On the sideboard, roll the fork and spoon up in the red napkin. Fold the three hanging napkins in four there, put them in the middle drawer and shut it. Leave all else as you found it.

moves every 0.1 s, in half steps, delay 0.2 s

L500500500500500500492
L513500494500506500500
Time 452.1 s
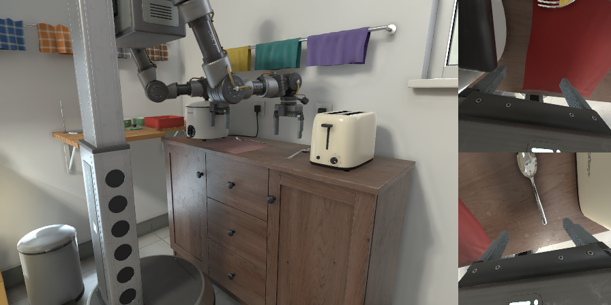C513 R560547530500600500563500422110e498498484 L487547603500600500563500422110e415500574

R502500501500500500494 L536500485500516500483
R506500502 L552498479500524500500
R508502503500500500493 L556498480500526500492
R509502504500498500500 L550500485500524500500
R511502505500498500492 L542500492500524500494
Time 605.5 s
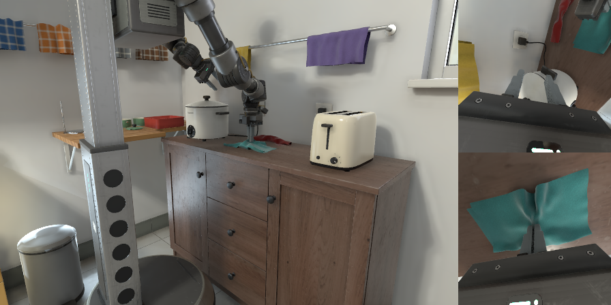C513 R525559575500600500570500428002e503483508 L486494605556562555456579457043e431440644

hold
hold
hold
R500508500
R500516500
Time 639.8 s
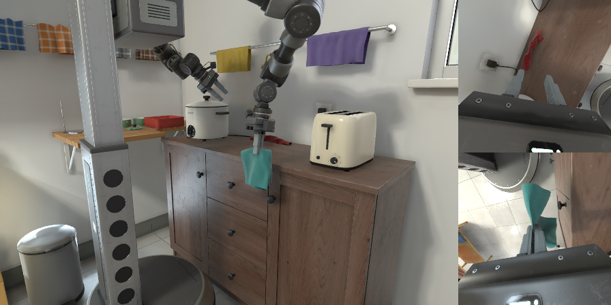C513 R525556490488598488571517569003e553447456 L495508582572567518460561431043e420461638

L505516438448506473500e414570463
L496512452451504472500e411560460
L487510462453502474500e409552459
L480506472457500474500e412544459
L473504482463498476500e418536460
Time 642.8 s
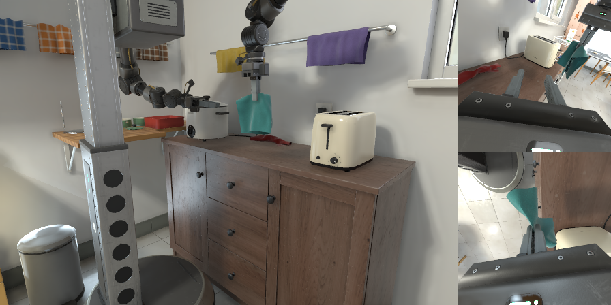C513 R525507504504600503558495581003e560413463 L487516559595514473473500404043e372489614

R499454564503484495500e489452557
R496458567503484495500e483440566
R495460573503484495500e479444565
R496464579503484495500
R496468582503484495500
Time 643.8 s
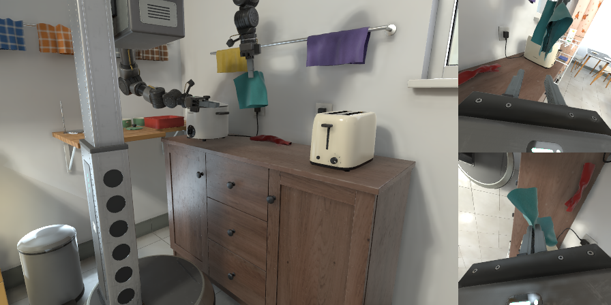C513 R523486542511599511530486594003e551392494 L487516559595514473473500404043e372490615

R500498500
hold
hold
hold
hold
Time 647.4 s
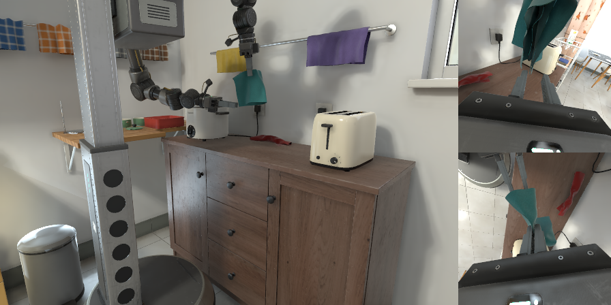C513 R523485549512599512526485595003e549391499 L509516551595513473473500404030e391497605

L518502495e522496495
L512502496
L508504498
hold
L502500501
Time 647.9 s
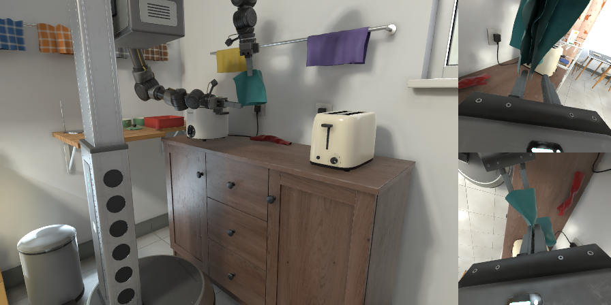C513 R523485549512599512526485595003e549391499 L514516549595513473473500404030e397497603

hold
hold
L498500499500500500470
hold
hold
hold
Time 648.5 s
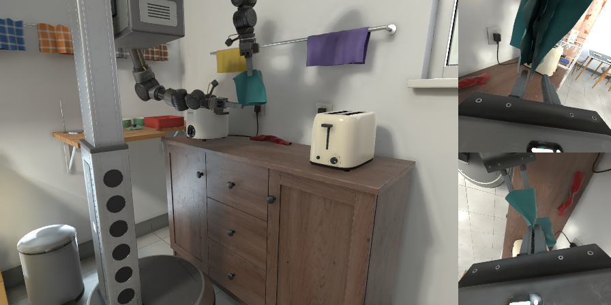C513 R523485549512599512526485595003e549391499 L515517549595513473473500404028e397497603

hold
hold
L499500497
L496496488
L494494477
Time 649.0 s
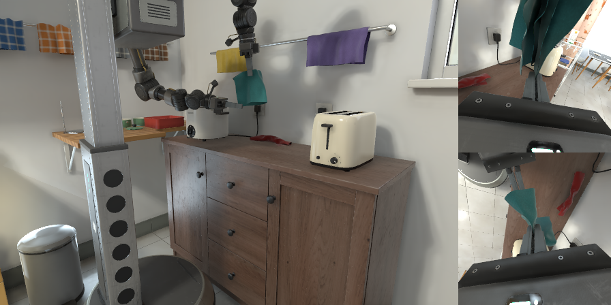C513 R523485549512599512526485595003e549391499 L514517549595513473473500404002e397497603

L492494473
L491494470
L491492470
L492494473
L495496485
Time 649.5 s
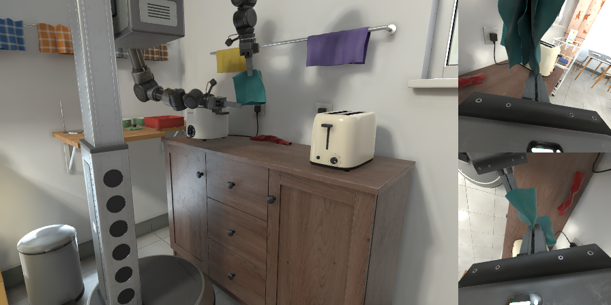C513 R523485549512599512526485595003e549391499 L513516544595513473473500404002e396499600

hold
hold
L500500500
hold
hold
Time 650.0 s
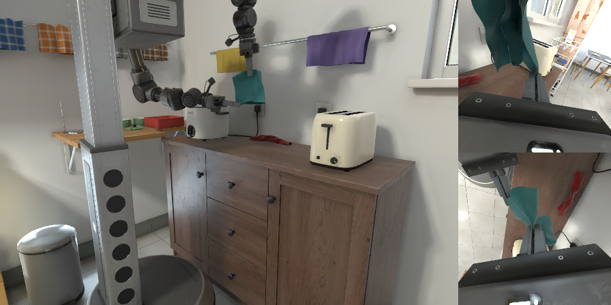C513 R523485549512599512526485595003e549391499 L512515540595513473473500404002e396500597

hold
hold
hold
hold
L503504517
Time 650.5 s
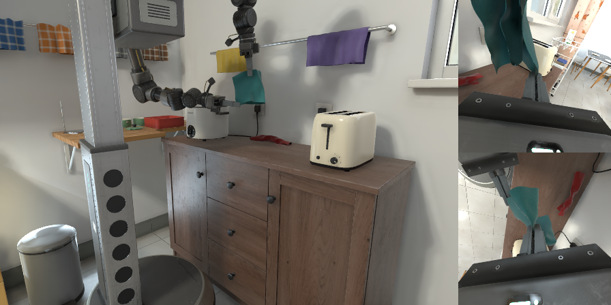C513 R523485549512599512526485595003e549391499 L512515540595513473473500404002e396500597

L508508534
L510510543
L511508538499500502524
L508504524
hold
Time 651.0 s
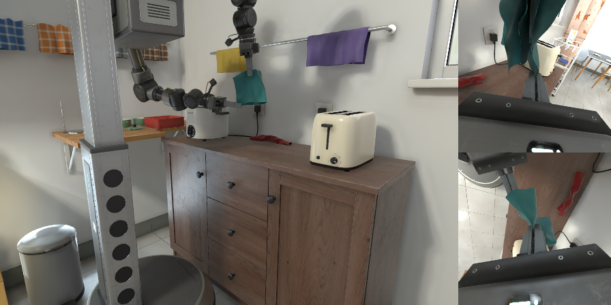C513 R523485549512599512526485595003e549391499 L513516546595513473473500404002e396498601

L498500499
hold
hold
L494500501500500500504
L470498509
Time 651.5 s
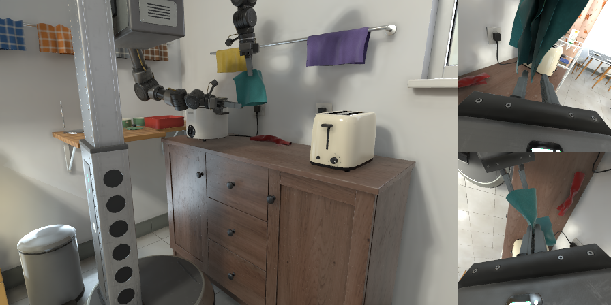C513 R523485549512599512526485595003e549391499 L514516549595514473473499404026e396497603

L441496516500500500504
L424494521e436486532
L427492519501500498500
L456494512
hold
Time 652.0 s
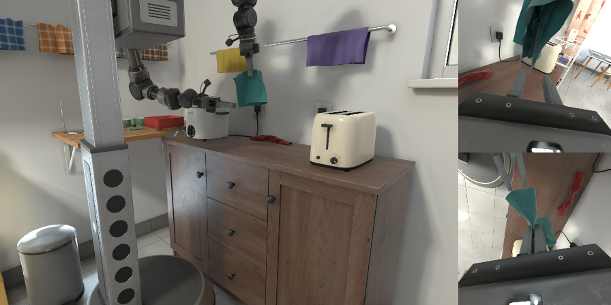C513 R523485549512599512526485595003e549391499 L504516552595514473473499404034e387496607

L503500499
hold
hold
hold
L497500501
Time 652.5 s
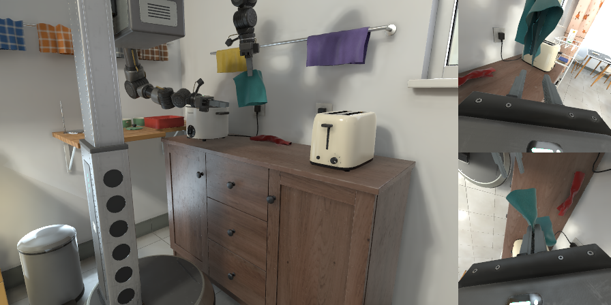C513 R523485549512599512526485595003e549391499 L498515553595514473473500404034e382495609

hold
hold
L500500500
hold
hold
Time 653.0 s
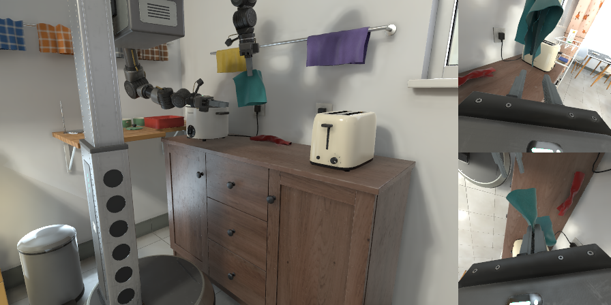C513 R523485549512599512526485595003e549391499 L498515553595514473473500404034e382495609

R508510474499506502500 L493488517502494501500
R516522446498514503500e519508460 L489478536503490502503
R520528434498518506500e525518447 L487472542506488502500
R519528436497516508500e523522448 L491472539506488502500
R515532438496516507500 L490472541506488502500
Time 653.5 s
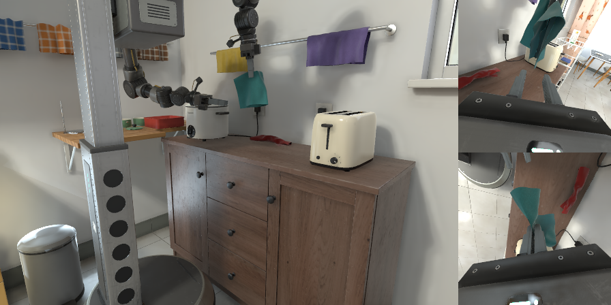C513 R524487544511599510531486594003e551392495 L496513557596515477476501403036e380494610

R513536441496516507500 L489472543504488501500
R511536443497516505500 L486472543504488501500
R510538442497518505500 L487472544505488503500
R507542442497518505500 L487472542505488503503
R505542446496516507500 L488472540506488502500
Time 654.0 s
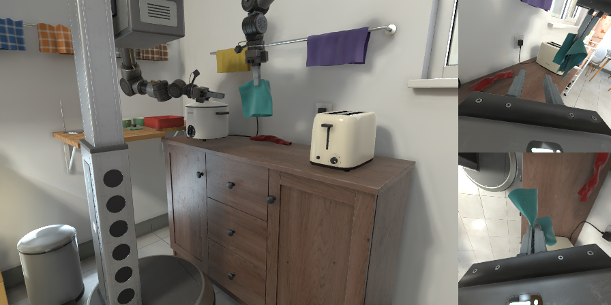C513 R528496528507600506546491589003e557399481 L493505568598517488487506401037e374491614

R502544446496514507500 L490472541504486501500
R500548445494512506500 L490474541504488501500e490492508
R496554440491510506500 L487472544506488502500e491490511
R495556439491510506500 L487472544506488502503e490492508
R494560441493512507500 L487474542506486502500e489494505
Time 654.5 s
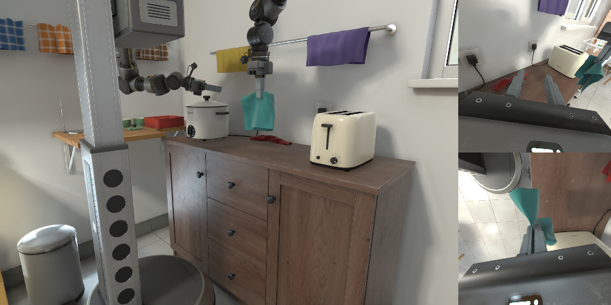C513 R530509511501600501559499581003e560411467 L490497581598520501499511401040e370488617

R493564442493512507500 L487472542504486501500e491494503
R493562450493512507500 L488470540504488501500
R494564455493512507500 L489474538506488502500
R493562467493510507500e494540487 L493486524
R493564478494510506500e494538501 L498494511
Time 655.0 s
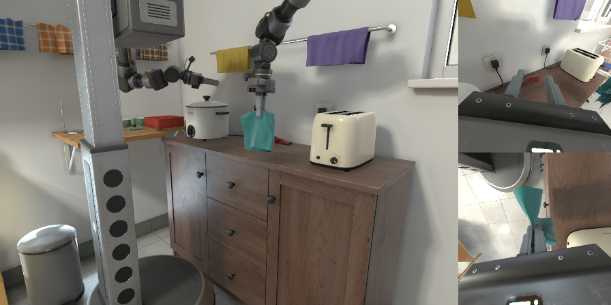C513 R528526496494600494567509574003e559424458 L486490592597521513510516402043e367486618

R493562488495506504500
R494560494496502502500
R496560495e486556496
R498562496499500502500e484558492
R498562496498500503500
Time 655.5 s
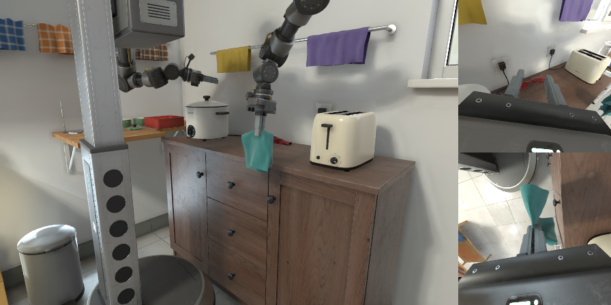C513 R526541491489599489570515569003e558433459 L486488594597521516512517402043e367486619

R498556499
R500534500
R499510502
hold
hold
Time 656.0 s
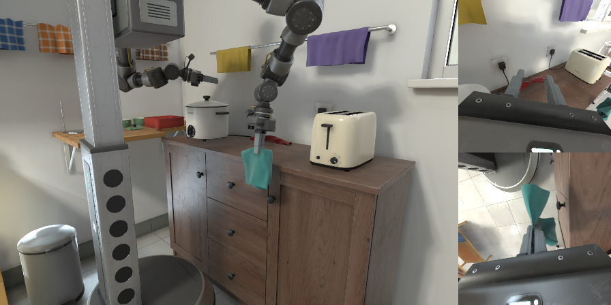C513 R526556491488598488570518569003e554445460 L486489594597521516512517402043e367486619

hold
hold
R503500499
L503500499
hold
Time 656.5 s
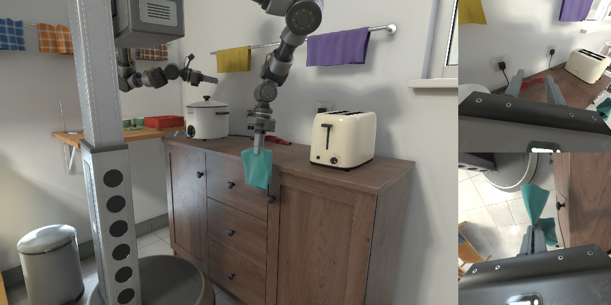C513 R526556491488599488570517569003e554445460 L486488594597521516512517402043e367486619

hold
hold
hold
R513500506497510501500
R527502510496518499500
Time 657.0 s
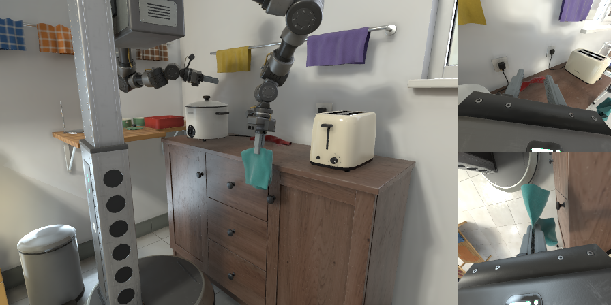C513 R526556491488599488570517569003e554445459 L486489594597521516512517402043e367486618

R532502514496522499500
R531502515496522499500
R528504516496522499500
R525504517496520499500
R524504518494512501500
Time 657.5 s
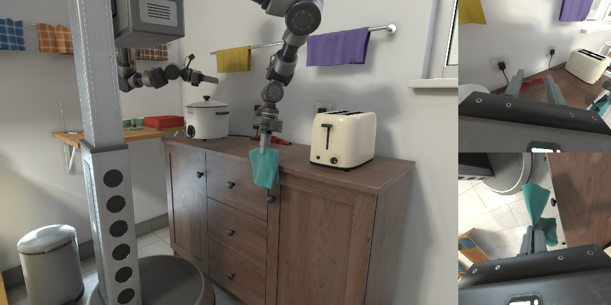C513 R532557493486598487580519557003e554445461 L486488594597521516512517402043e367486618

R520504520496502502500
R518506524
R518506524499498502500
R515506524498496503500
R514506526
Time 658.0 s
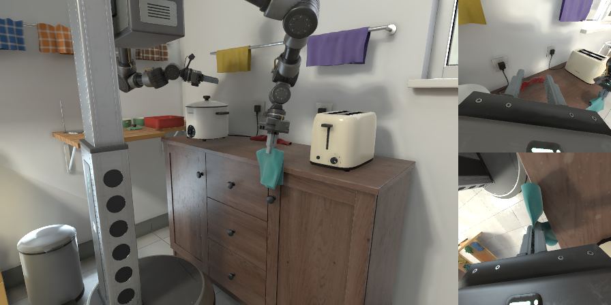C513 R539558499484597484584522550003e553446469 L486489594597521516512517402043e367486618

R514508526499498502500
R516508527498498503500
R517506525498494503500
R517506525501490503500
R516506523501490503500
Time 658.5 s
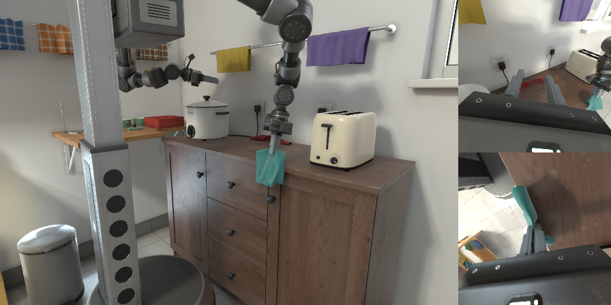C513 R542560505481597482582525551003e551448476 L486488594597521516512517402043e367486618

R516506523499490504500
R517506525499488504500
R517506525501488503500
R515506524501490503500
R517508525501490503500
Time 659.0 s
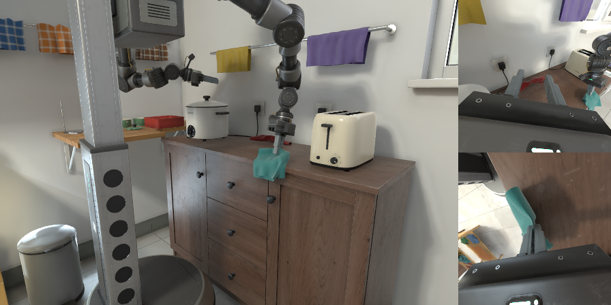C513 R547562512479596480576528559003e548450487 L486488594597521516512517402043e367486618

R517508525501490503500
R516506523501490503500
R510502514501494503500
hold
hold
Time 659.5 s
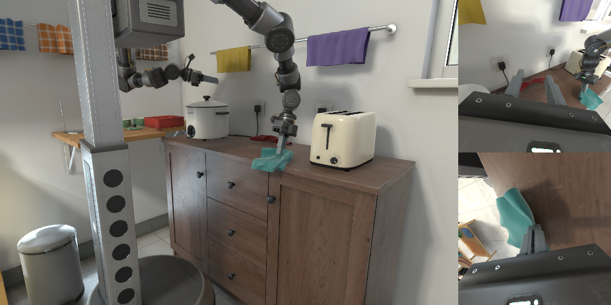C513 R551563519478595479569530566003e542453498 L486488594597521516512517402043e367486618

hold
R500500500
hold
R500502500
R503506502496500502500
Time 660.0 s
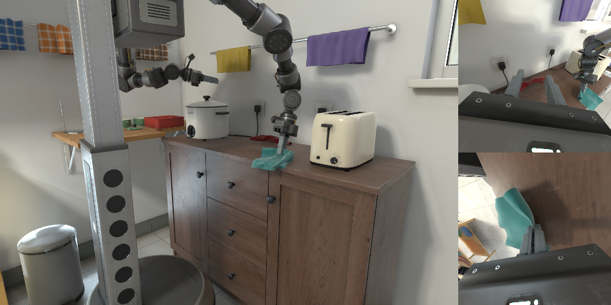C513 R552563519478595479568531566003e541453499 L486488594597521516512517402043e367486618

R507508504494500506500
R505506503493500507500
R502502504494500506507
R499498504
R497496498499500502516
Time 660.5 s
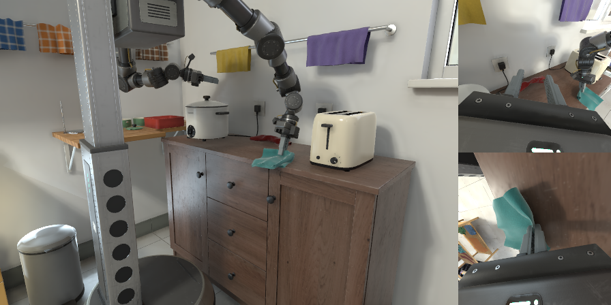C513 R553565520474593475567536565003e533458506 L486488594597521516512517402043e367486618

R496496492
R494496494e512494489
R500496500501498498500e510494492
R506496506502500497504e508494496
R509494511502500497500e502496501
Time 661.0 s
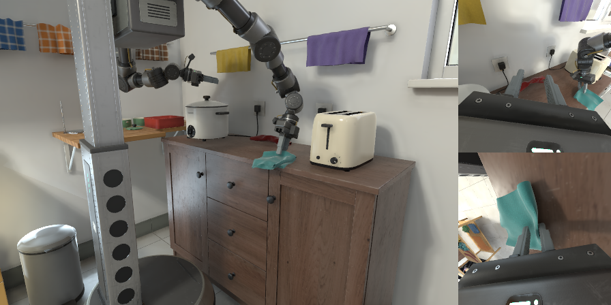C513 R552564519473593474566537565020e532459508 L486489594597521516512517402043e367486618

R512496510505500496500e503498499
R511496509507500493500e522490478
R514490512509500489504
R517480521513500487500
R517476521514500486500
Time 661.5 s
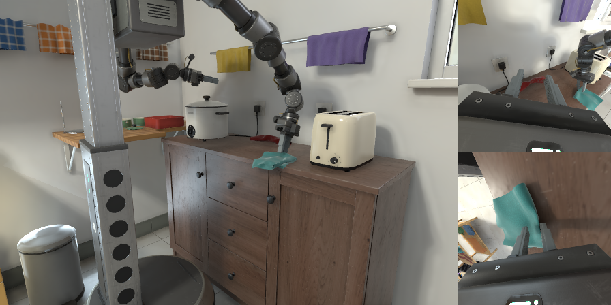C513 R554563522477595477568532566024e535457505 L486488594597521516512517402043e367486618

R509474515514500486500
R503470514513500487504
R497468512513500487500
R491466513512500489500
R486462514512500489500
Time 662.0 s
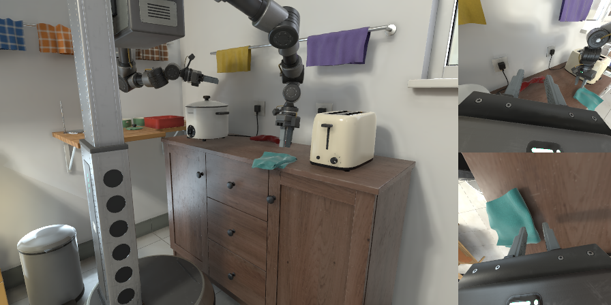C513 R557557526489599489571515569032e547449491 L486489594597521516512517402043e367486618

R479458517512500489504
R474452521512500489500
R470450523512500489500
R465446525512500489500
R459442526512500489504
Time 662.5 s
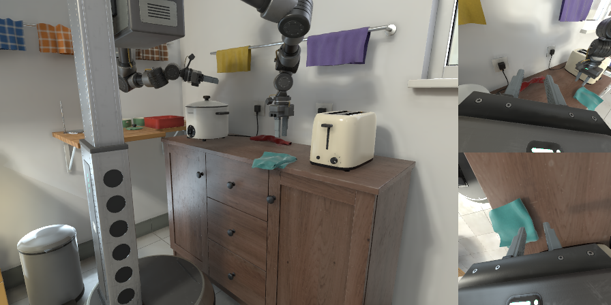C513 R553546531501600500571499570036e553443480 L486488594597521516512517402043e367486618

R456440526511500491500
R455442525509500489500
R470462516
hold
R500500500
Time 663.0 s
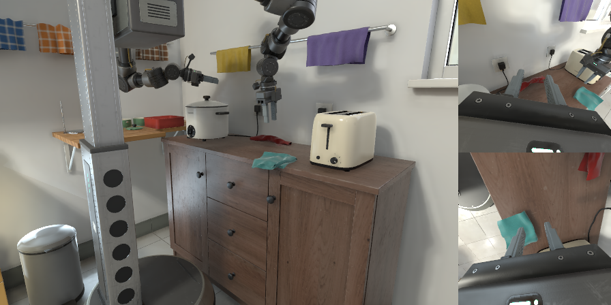C513 R542530538512599511571484569040e555437478 L486488594597521516512517402043e367486618

R501500498502500501500
hold
R498500499500500500500 L498500499
hold
B500500501
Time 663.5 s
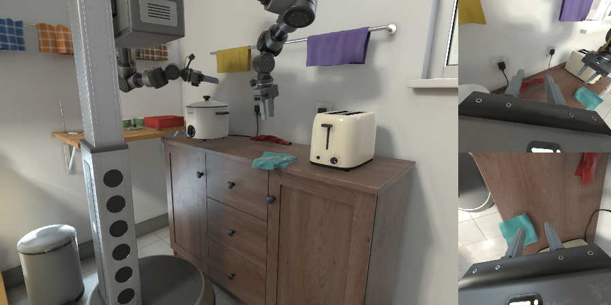C513 R541529538512598512571483569040e555436478 L486489594597521516512517402043e367486618

B500500509
B500500523
R501500503 L499500502 B500500539
B500500552
L495500504 B500500562
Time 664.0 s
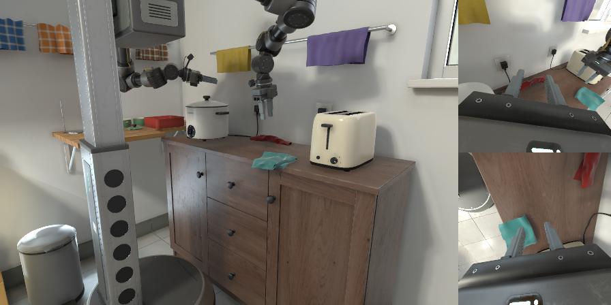C513 R540529542512598513568483571040e556436483 L484489596596521519515517403043e363486617

R496500502 B500500570
B500500571
L498500499500498500500 B500500569
B500500562
L501498498500500500500 B500500551
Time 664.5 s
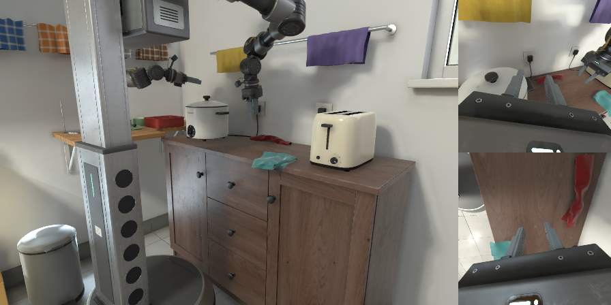C513 R526529571509598515550483585040e556436517 L459489610589521540537517409043e338486603

L503498499 B500500536
R504500498 B500500520
L504500498
L505500496
L504500498
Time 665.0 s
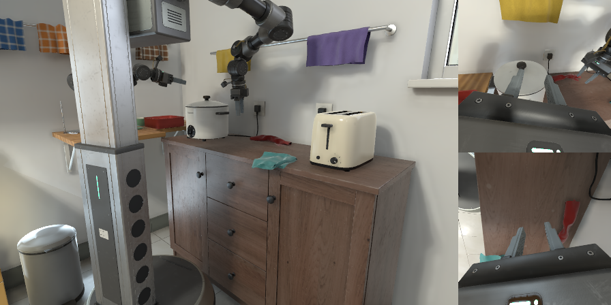C513 R513529589506599516535483592040e551436540 L440489617581521555552517416043e322486589

hold
hold
hold
hold
R501500498
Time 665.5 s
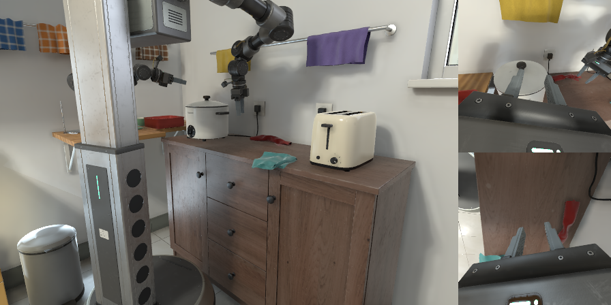C513 R514529588506598516535483592040e551436540 L441489616581521555552517416043e323486588

hold
hold
R501476510503502499500 L508486510502502504500
R501452520504504498500 L516470520503502507500
R501440524505506496500 L518462524504502508500
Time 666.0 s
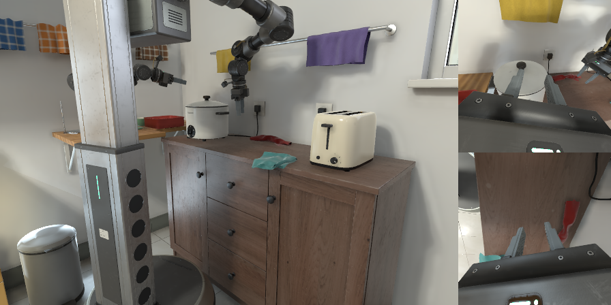C513 R514529588506598516536483592040e551436540 L441489616581521555552517416043e323486589

R499444523505506496500e496454521 L518466524503504509500
R501442524505504496500e493442524 L518464524503504509500
R501444524505504496500e495436523 L518466524503504509500
R500444522505504496500e492444519 L518466524504504508500
R501440524505506496500e493442517 L520464525505504511500
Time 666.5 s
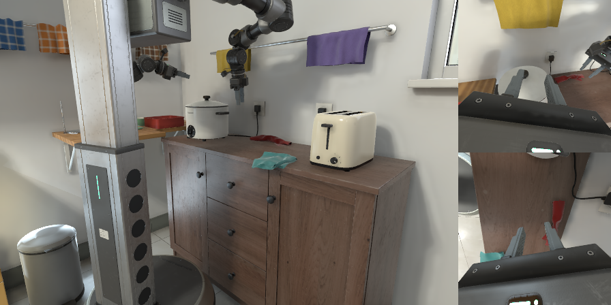C513 R514513595510597521539477589040e551422546 L446479623581526553548524416043e329481602

R501424532508508496500e483418522 L526454529506506513500
R502410540509508494500e478406522 L533444536506508516500
R502402544512510493500e472398520 L533442541508508517500e534358616
R501406542512510493503e471408515 L530446541508506517500e543352598
R501410539509510494500e469416511 L528448540507506519500e555346584
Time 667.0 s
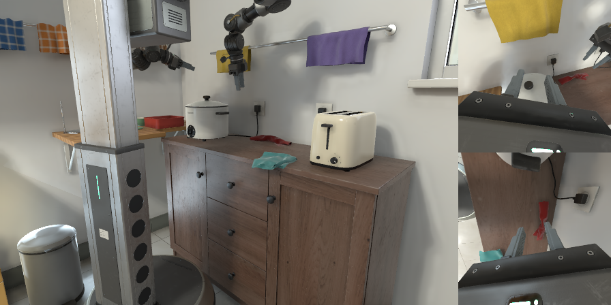C513 R514495602515595526543470585040e547406550 L453468630580531551541533415043e334465620

R502412540510510492500e465418510 L530448541507508519500e559346567
R503420538512510493500e467432507 L530456541506506521500e559372549
R501422539512510493500 L530456541507506522500e557394533
R501430539512510493500 L530460539508506520500e550416519
R501436539512510493500e461446505 L528464538507506519500
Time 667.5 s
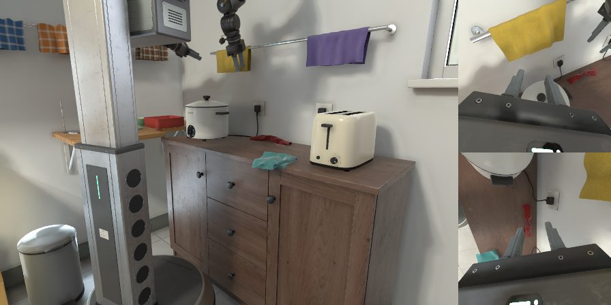C513 R515471613524591534548458577043e539383553 L461454641578539549530546416043e348429640

R502440537512510493500e458448506 L528466538507508519500
R501446534510510492500e464462507 L527470535507508519500
R501456534512510493500e469478511 L528476533510506518500
R503462535512510493500 L528482533510506518500
R504468534505506496500 L528486533507510522500
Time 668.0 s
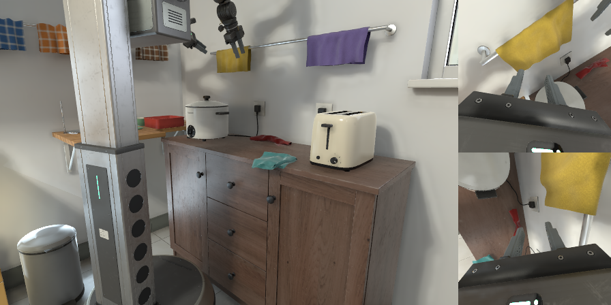C513 R515453624534585541553447566043e528370555 L469444653573550548515556419043e361410643

R502472533500504500500 L528488533504514527500
R501474532498504503500 L526488534503516528500
R501474532498504503500 L525488531504516527500
R501476532498502503500 L523490530504514527500
R500478529496502502500e469490511 L522492529504514527500
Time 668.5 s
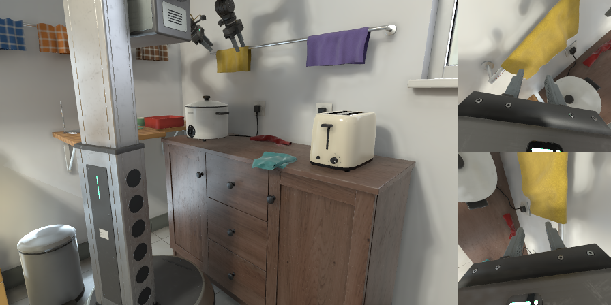C513 R516446633537583541556445562043e523368557 L476441661566561543494561421043e370402642

R501480527496504502500e462484511 L523490527506516528500
R501480527498504503500e465490513 L523490527506516528500
R500482529498504503500e470498513 L523492527504516527500
R501486527498502503500 L521496526503514528500
R504490527496504502500 L521494526505514529500
